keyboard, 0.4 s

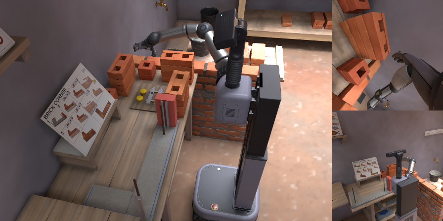R -204 1063 1549, 12 85 51, -98 0 22, 81, tips 13 -28 92, 18 107 92, 3 108 93, -11 108 90. Base. Camera 1344, -5 72 69, 100 7 0

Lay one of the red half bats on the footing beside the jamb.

B 46 -4 -1.1
